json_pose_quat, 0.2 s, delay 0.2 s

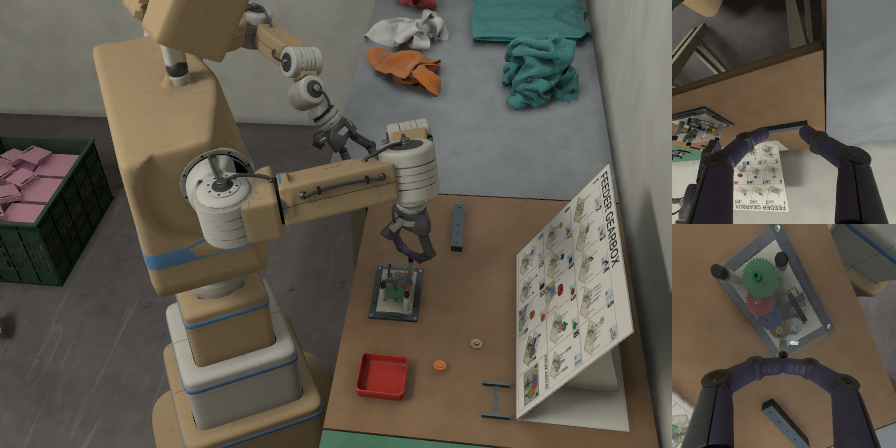R 399 -129 56, 0 1 -100, -44 90 1, 0, tips 0 -7 128, 0 4 129. L 410 113 107, 46 -46 -76, 71 71 0, 35, tips 0 26 146, 0 -25 147. Base. Camera -66 -1200 1196, 21 72 -66, 94 -33 -7
{"right": {"position": [0.399, -0.129, 0.056], "rotation": [0.000, -0.228, 0.974, 0.003], "gripper": 0.000, "thumb": [0.000, -0.007, 0.128], "index": [0.000, 0.004, 0.129]}, "left": {"position": [0.410, 0.113, 0.107], "rotation": [0.318, 0.360, 0.867, -0.131], "gripper": 0.035, "thumb": [0.000, 0.026, 0.146], "index": [0.000, -0.025, 0.147]}, "base": [0.000, 0.000, 0.000]}

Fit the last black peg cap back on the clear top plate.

{"right": {"position": [0.397, -0.132, 0.063], "rotation": [0.000, -0.232, 0.973, 0.002], "thumb": [0.000, 0.001, 0.124], "index": [0.000, -0.010, 0.120]}, "left": {"position": [0.409, 0.113, 0.108], "rotation": [0.319, 0.360, 0.867, -0.131], "gripper": 0.034}}
